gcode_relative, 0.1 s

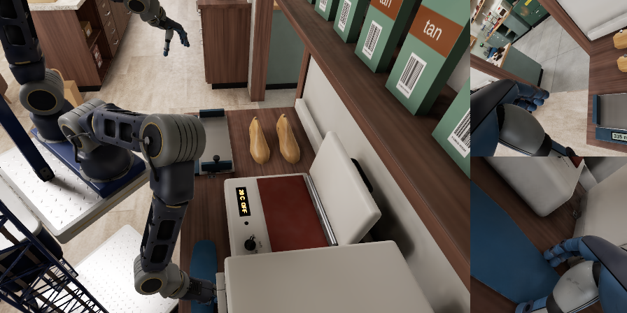R 136 -584 913, 0 0 -100, 61 -80 0, 63, tips 12 2 105, 20 78 105, 5 77 105, -9 34 53. L 602 -59 1311, 0 0 -100, -100 0 0, 81, tips 13 10 103, 18 -89 104, 3 -89 105, -11 -90 102. Camera -30 -821 1747, 56 43 -71, 62 -78 1

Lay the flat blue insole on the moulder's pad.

T1 G91 G1 X0.1 Y0.1 Z1.4 A0.0 B0.0 C0.0 S68.8
T1 M100 (thumb) 0.0 -2.9 0.0
T1 M100 (index) 0.0 2.0 0.0
T1 M100 (middle) 0.0 2.0 0.0
